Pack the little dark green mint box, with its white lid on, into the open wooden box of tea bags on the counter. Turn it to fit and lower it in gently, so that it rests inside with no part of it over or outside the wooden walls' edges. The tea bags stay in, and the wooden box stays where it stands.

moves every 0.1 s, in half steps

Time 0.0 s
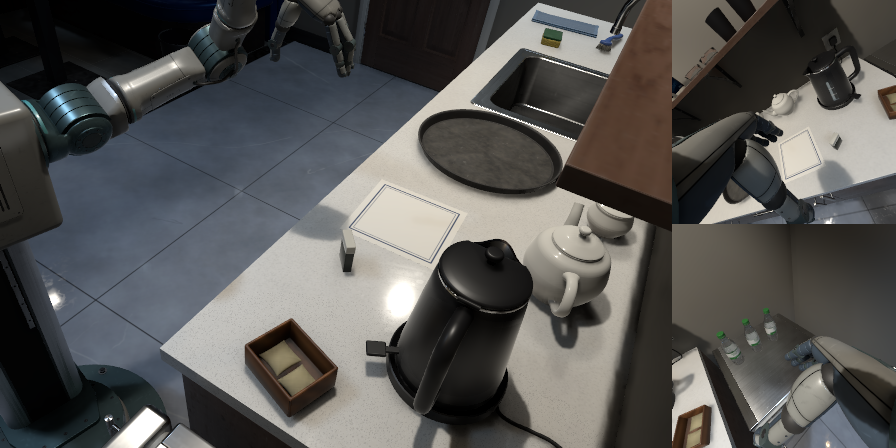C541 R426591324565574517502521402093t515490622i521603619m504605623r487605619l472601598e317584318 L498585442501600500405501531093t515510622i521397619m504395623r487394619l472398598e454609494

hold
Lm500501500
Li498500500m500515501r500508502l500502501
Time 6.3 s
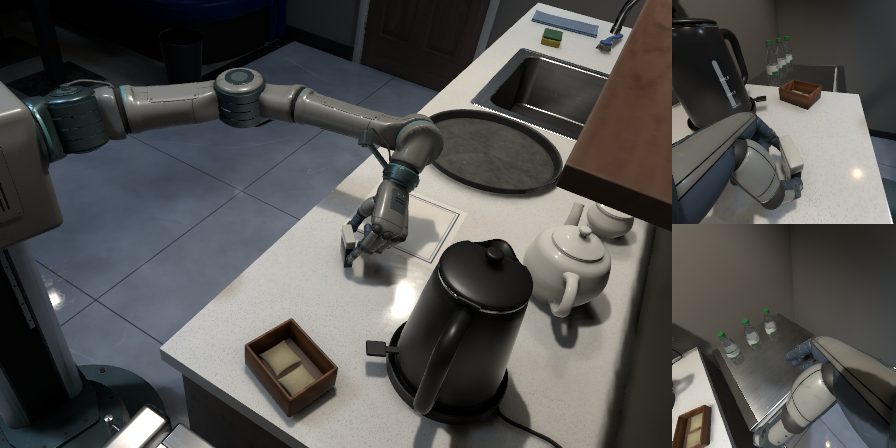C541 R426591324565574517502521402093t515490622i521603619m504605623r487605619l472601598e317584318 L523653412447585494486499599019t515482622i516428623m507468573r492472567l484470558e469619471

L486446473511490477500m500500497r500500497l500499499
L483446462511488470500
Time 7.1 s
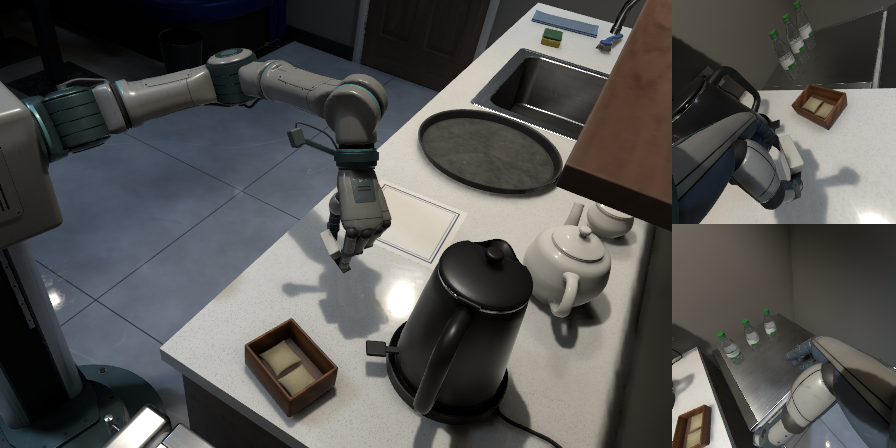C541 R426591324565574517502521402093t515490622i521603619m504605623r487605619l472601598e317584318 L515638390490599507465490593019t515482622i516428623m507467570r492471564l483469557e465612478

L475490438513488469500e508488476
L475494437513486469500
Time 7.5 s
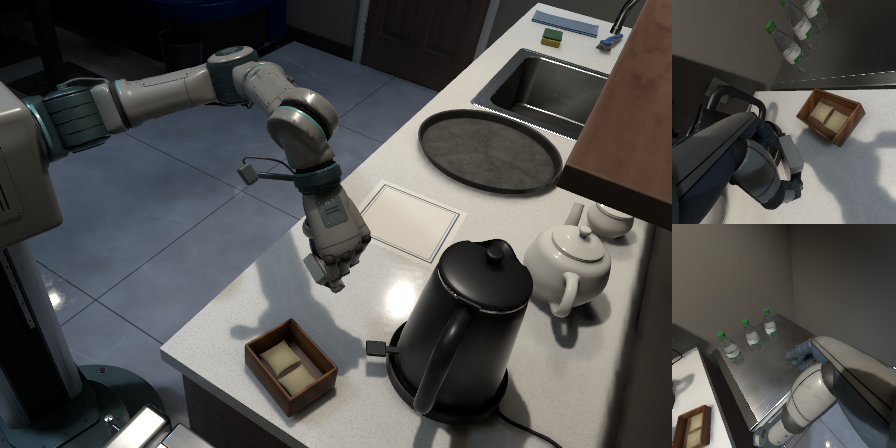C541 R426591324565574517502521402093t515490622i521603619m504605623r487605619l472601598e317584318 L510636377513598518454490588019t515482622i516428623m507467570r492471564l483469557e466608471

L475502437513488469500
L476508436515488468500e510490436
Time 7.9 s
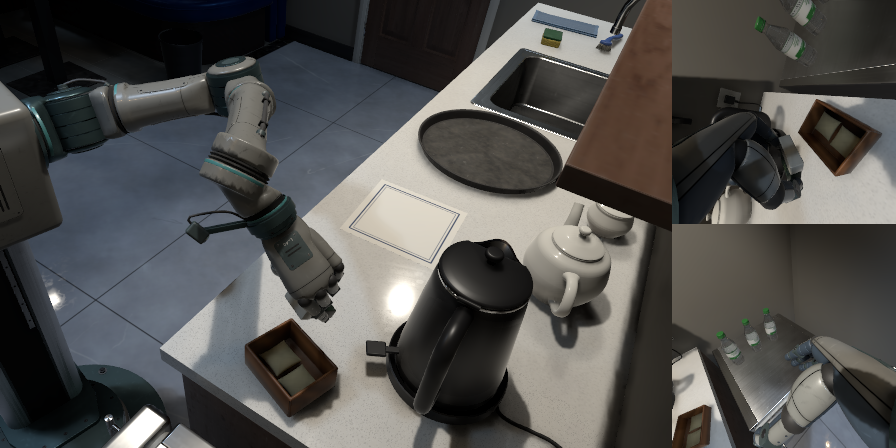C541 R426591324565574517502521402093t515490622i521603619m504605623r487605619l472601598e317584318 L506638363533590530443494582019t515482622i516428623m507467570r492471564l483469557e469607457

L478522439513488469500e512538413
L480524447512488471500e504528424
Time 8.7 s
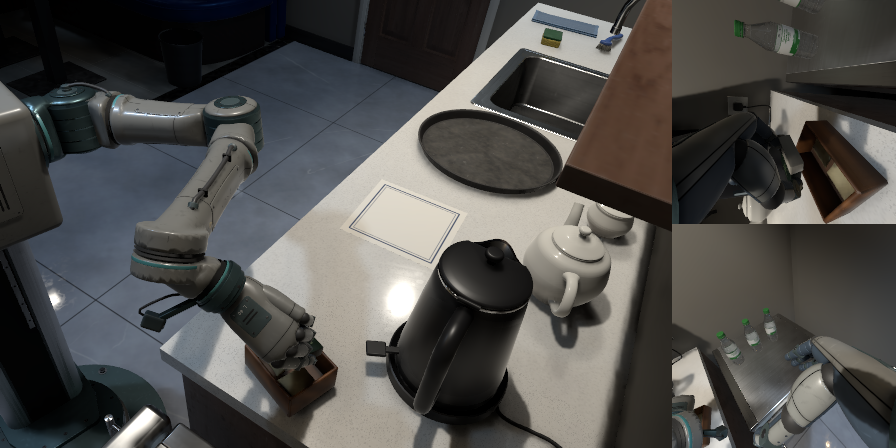C541 R426591324565574517502521402093t515490622i521603619m504605623r487605619l472601598e317584318 L502644351549577542435500576019t515482622i516428623m507467570r492471564l483469557e470615437

hold
L501512506502500499500
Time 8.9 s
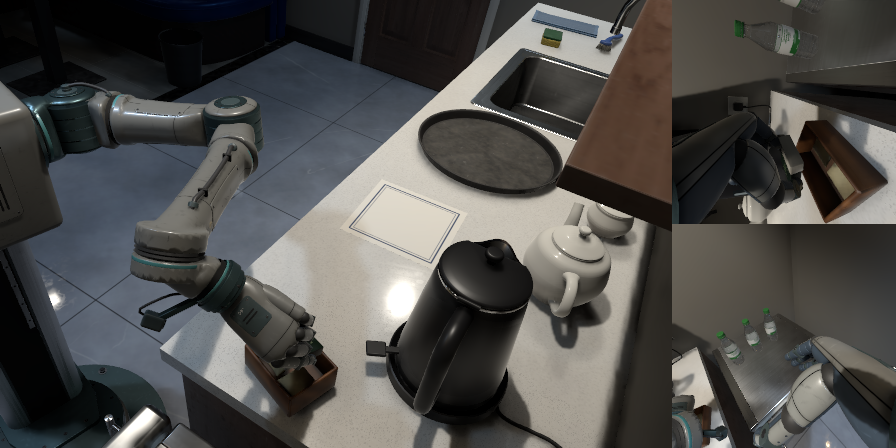C541 R426591324565574517502521402093t515490622i521603619m504605623r487605619l472601598e317584318 L502644352549576542435500576019t515482622i516428623m507467570r492471564l483469557e470615437

L500524509e504516507
L499534507502498499500e505532504
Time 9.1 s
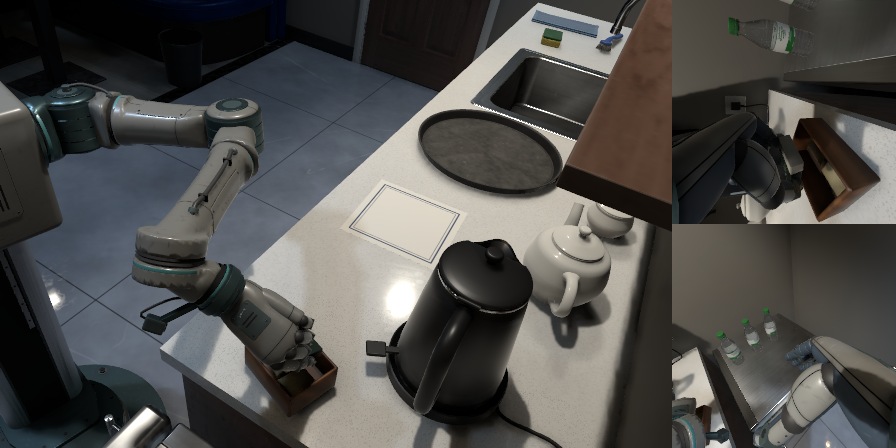C541 R426591324565574517502521402093t515490622i521603619m504605623r487605619l472601598e317584318 L502647353549576542435500576019t515482622i516428623m507467570r492471564l483469557e470617438

L500540504502498499500e504536498
L500538500502500499500e503534501
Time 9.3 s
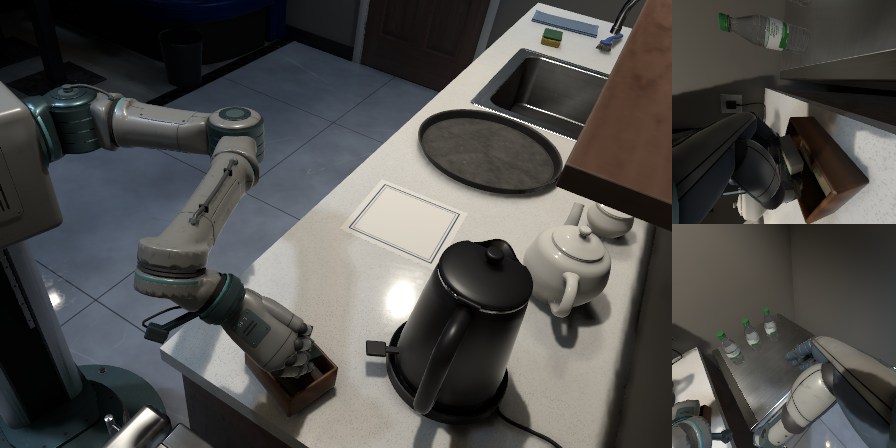C541 R426591324565574517502521402093t515490622i521603619m504605623r487605619l472601598e317584318 L502652353549576543434500575019t515482622i516428623m507467570r492471564l483469557e471621438

L500532500e502530499
L500524500
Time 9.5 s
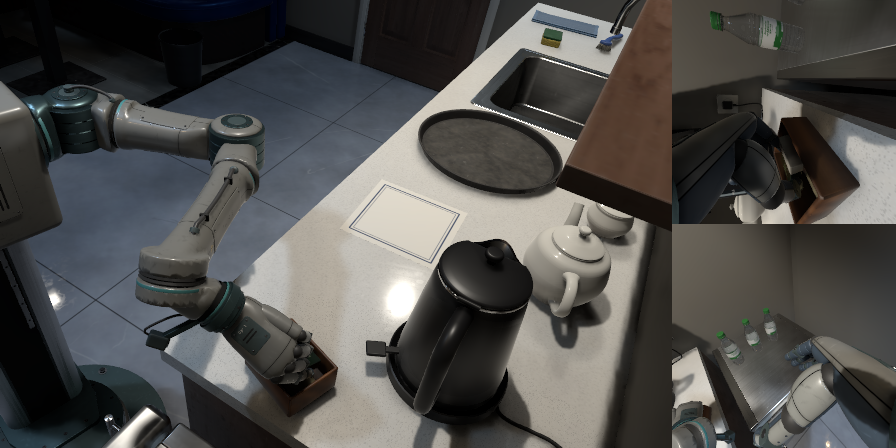C541 R426591324565574517502521402093t515490622i521603619m504605623r487605619l472601598e317584318 L502655353549575543434499575019t515482622i516428623m507467570r492471564l483469557e471624438

L500520500
L500514500
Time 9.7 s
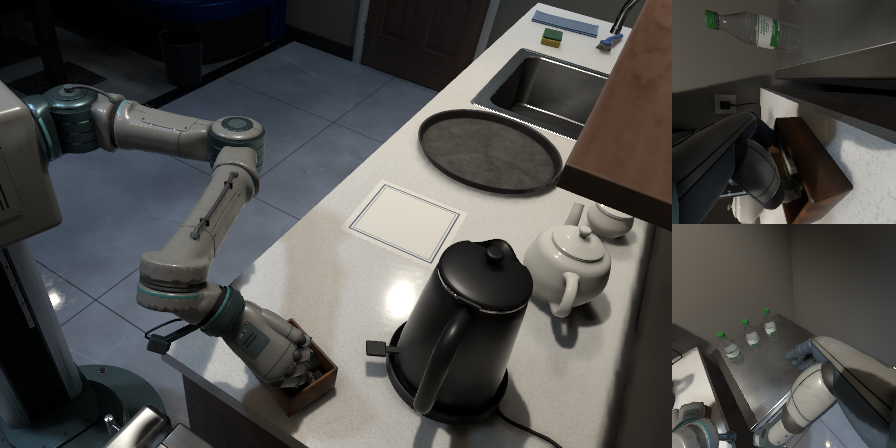C541 R426591324565574517502521402093t515490622i521603619m504605623r487605619l472601598e317584317 L502657353549575543434500576019t515482622i516428623m507467570r492471564l483469557e471625438

L500510500
hold
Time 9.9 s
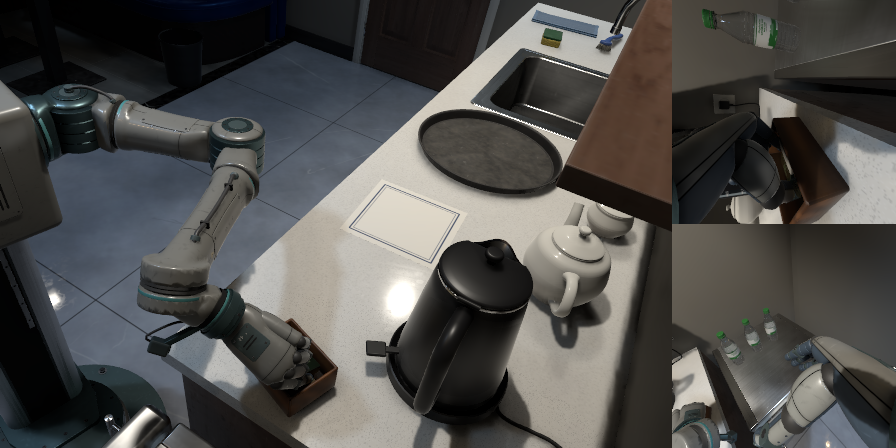C541 R426591324565574517502521402093t515490622i521603619m504605623r487605619l472601598e317584317 L502658353549575543434500575019t515482622i516428623m507467570r492471564l483469557e471626438

hold
hold
Lt501494499i500506499r500500499l501500500e499510498
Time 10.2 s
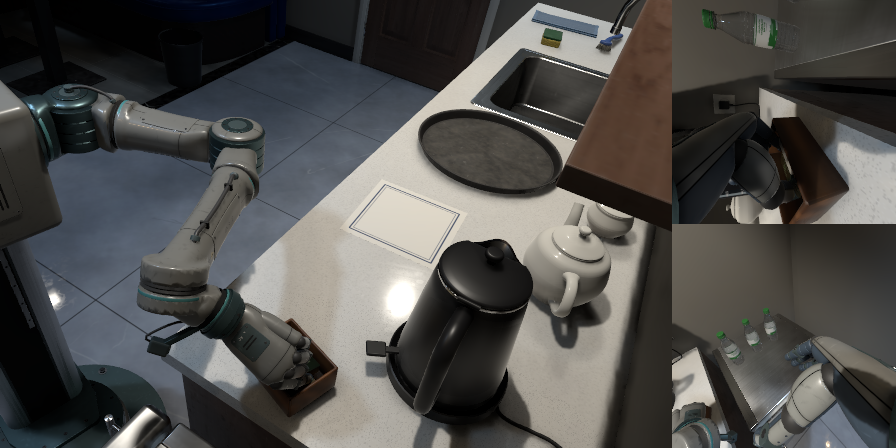C541 R426591324565574517502521402093t515490622i521603619m504605623r487605619l472601598e317584317 L502658353549575543434500575019t515482622i516428623m507467570r492471564l483469557e471626438

Lt500501500i500501500r500500501l500500501
L498500501t500502500i500498500r499500500l500500501
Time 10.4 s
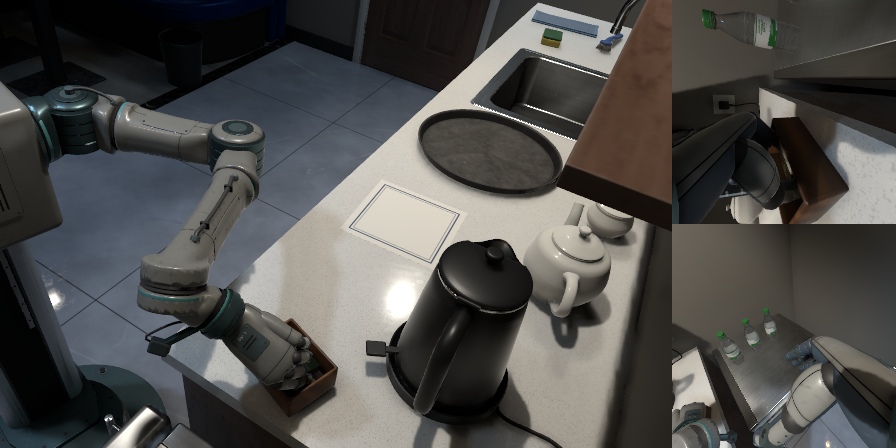C541 R426591324565574517502521402093t515490622i521603619m504605623r487605619l472601598e317584318 L502658353549575543434499576020t515483622i515427623m507467570r493471565l483469557e471627438

Lt500504500i500496500r500500499l500500501
Lt500505500i500492500m500500503r500500503l500500502
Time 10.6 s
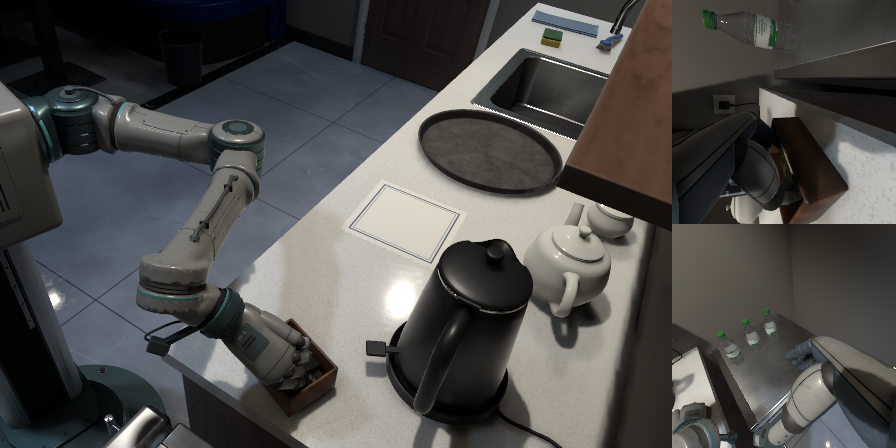C541 R426591324565574517502521402093t515490622i521603619m504605623r487605619l472601598e317584318 L502658353549575543434500576023t515484622i515425623m507467570r492471565l483469557e471627438

Lt500503500m500499510r500499507l499499505
Lt500499500i500496500m500499511r499499505l500500506
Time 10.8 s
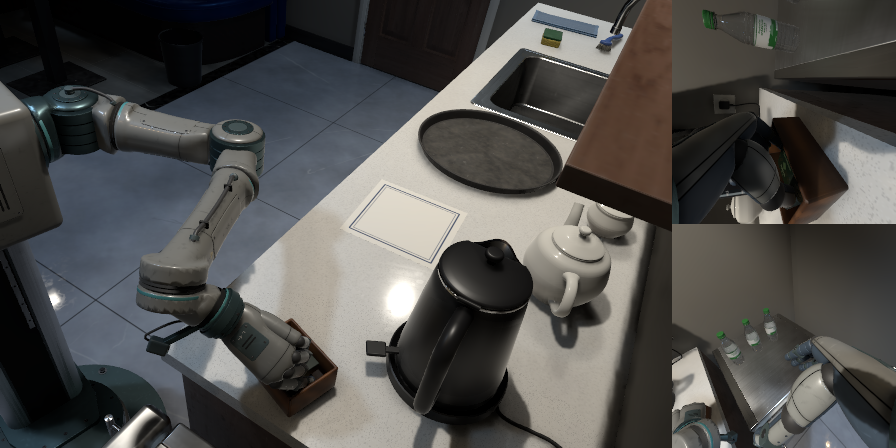C541 R426591324565574517502521402093t515490622i521603619m504605623r487605619l472601598e317584318 L502658353549575543434500576029t515487622i515420623m507467573r492471568l483469559e471627438

Lt500498500m500498511r499498508l500499509
Lm499497508r499498507l500499508e499510498
